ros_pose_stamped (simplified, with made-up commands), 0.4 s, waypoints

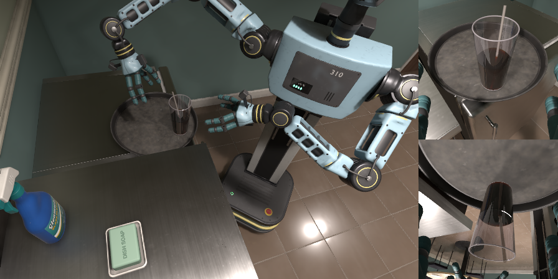R 325 -523 181, 2 49 -87, -96 -22 -14, 112, tips 18 -66 131, 19 66 131, -19 66 131, -19 -66 131. L 291 -261 180, 11 -91 -39, -99 -12 0, 112, tips 19 67 131, 19 -66 131, -19 -66 131, -19 66 131. Camera 850 -74 785, -58 -21 -79, -45 89 10
right_pose: {position: {x: 0.3251, y: -0.5234, z: 0.1813}, orientation: {x: -0.769, y: 0.588, z: 0.146, w: 0.204}}
right_gripper: {position: 0.1117}
right_thumb: {thumb_x: 0.0183, thumb_y: -0.0664, thumb_z: 0.1313}
right_index: {index_x: 0.0186, index_y: 0.0663, index_z: 0.1312}
right_middle: {middle_x: -0.0186, middle_y: 0.0655, middle_z: 0.1311}
right_ring: {ring_x: -0.0186, ring_y: -0.0662, ring_z: 0.1310}
left_pose: {position: {x: 0.2908, y: -0.2615, z: 0.1797}, orientation: {x: 0.624, y: -0.554, z: 0.412, w: 0.365}}
left_gripper: {position: 0.1117}
left_thumb: {thumb_x: 0.0188, thumb_y: 0.0666, thumb_z: 0.1309}
left_index: {index_x: 0.0186, index_y: -0.0659, index_z: 0.1311}
left_middle: {middle_x: -0.0186, middle_y: -0.0660, middle_z: 0.1312}
left_ring: {ring_x: -0.0186, ring_y: 0.0660, ring_z: 0.1313}

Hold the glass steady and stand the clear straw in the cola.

right_pose: {position: {x: 0.3463, y: -0.5583, z: 0.1461}, orientation: {x: -0.819, y: 0.567, z: 0.011, w: 0.088}}
right_thumb: {thumb_x: 0.0183, thumb_y: -0.0663, thumb_z: 0.1314}
right_index: {index_x: 0.0186, index_y: 0.0654, index_z: 0.1309}
right_middle: {middle_x: -0.0186, middle_y: 0.0658, middle_z: 0.1310}
right_ring: {ring_x: -0.0186, ring_y: -0.0662, ring_z: 0.1307}
left_pose: {position: {x: 0.2913, y: -0.2502, z: 0.1905}, orientation: {x: 0.642, y: -0.556, z: 0.400, w: 0.344}}
left_thumb: {thumb_x: 0.0187, thumb_y: 0.0666, thumb_z: 0.1309}
left_index: {index_x: 0.0186, index_y: -0.0660, index_z: 0.1310}
left_ring: {ring_x: -0.0186, ring_y: 0.0661, ring_z: 0.1313}
